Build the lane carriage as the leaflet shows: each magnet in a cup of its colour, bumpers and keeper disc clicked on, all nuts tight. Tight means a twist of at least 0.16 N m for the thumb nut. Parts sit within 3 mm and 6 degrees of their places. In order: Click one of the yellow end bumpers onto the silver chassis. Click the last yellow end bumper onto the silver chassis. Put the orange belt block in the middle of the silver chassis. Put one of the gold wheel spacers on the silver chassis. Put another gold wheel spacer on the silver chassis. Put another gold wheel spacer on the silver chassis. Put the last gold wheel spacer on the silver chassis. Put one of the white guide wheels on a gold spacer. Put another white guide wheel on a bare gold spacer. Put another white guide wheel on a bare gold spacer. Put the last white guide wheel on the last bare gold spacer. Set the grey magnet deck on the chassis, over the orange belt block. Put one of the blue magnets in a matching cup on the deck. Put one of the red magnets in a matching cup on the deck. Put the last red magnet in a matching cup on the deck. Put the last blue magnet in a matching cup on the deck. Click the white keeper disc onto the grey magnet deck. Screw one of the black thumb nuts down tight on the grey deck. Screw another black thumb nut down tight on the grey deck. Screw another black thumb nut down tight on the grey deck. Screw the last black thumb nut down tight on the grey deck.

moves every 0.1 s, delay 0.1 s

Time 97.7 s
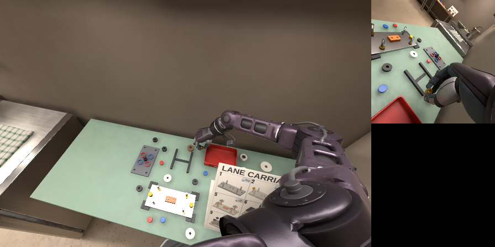C553 R515664343500600500400500498009t512527605i520548605m505549605r491534550l482534545e577593301

R499499499
hold
hold
hold
B500500501
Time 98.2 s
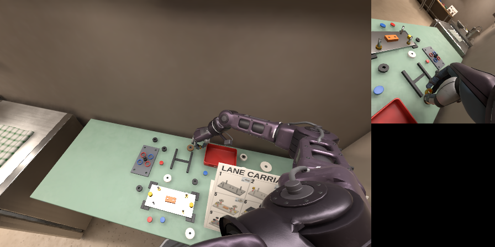C553 R515664343500600500400500498009t512527605i520548605m505549605r491534550l482534545e577593301

B496497509
B490491525
B484485542
B479480554
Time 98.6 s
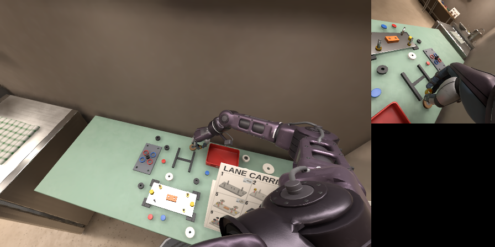C553 R515664343500600500400500498009t512527605i520548605m505549605r491534550l482534545e578593301

B476477562
B475476565
B476477564
B479480557
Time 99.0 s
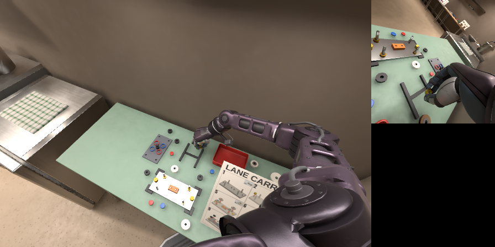C553 R515664343500600500400500498009t512527605i520548605m505549605r491534550l482534545e577593301

B483485545
B489490528
hold
hold
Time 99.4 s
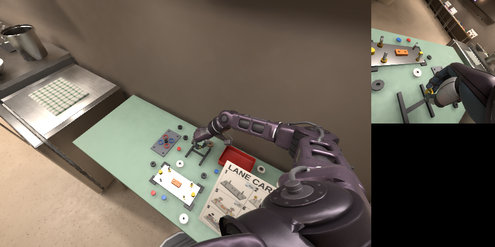C553 R514664343500600500400500498009t512527605i520548605m505549605r491534550l482534545e576593301

hold
hold
hold
hold
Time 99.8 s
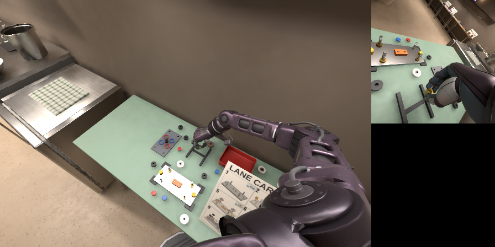C553 R515664343500600500400500498009t512527605i520548605m505549605r491534550l482534545e577593301

Rt502507498i499495498m501498499e500497502
Re500491506
Re501488508
Re500487509
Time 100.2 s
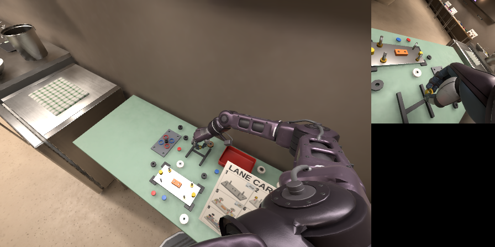C553 R515665343500600500400500498009t513527605i520548605m506549605r491534550l482534545e577592302

Re499488509
hold
hold
hold
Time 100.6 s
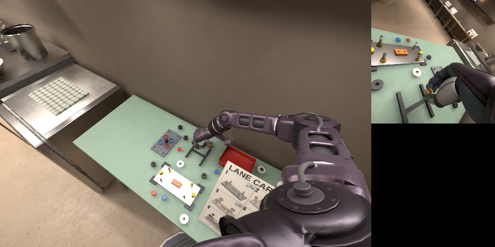C553 R515664343500600500400500498009t513527605i520548605m506549605r491534550l482534545e577587305

R486500490500495500500
R472500480500490500500
R459500471500485500500e484505509
R453500467500482500500
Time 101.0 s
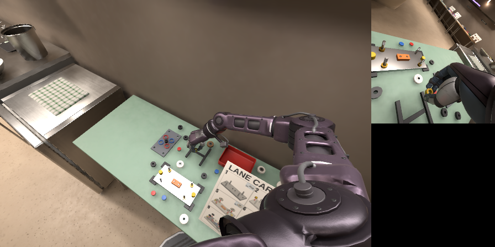C553 R505665336500600500401500486009t513527605i520548605m506549605r491534550l482534545e573589307

R451500465500481500500
R450501464500481500500
R451502464500481500500
R452504465500482500500
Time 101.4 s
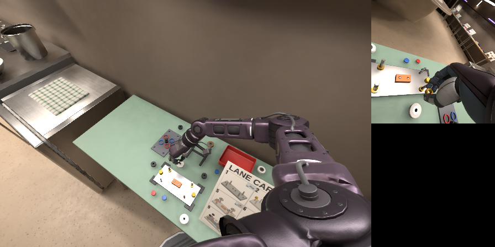C553 R489665324500600500407500463009t513527605i520548605m506549605r491534550l482534545e565592310

R458510470500484500500e462513506
R467516476500486500500
R479518485500489500500
R489518491499492500500
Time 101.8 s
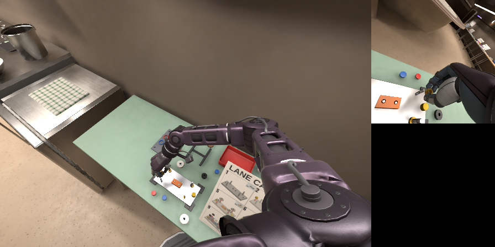C553 R474670313500600500417500444009t513527605i520548605m506549605r491534550l482534545e551598312

R496511496
hold
R500500499501500500500
hold
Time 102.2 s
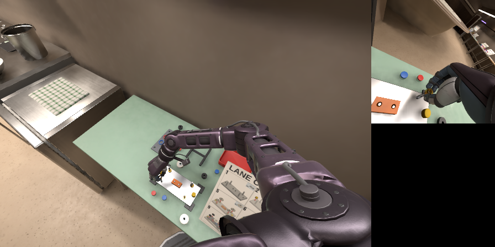C553 R472674312500600499420500440009t513527605i520548605m506549605r491534550l482534545e545601311

hold
R499500499
R498502499
R498503499
R499504499
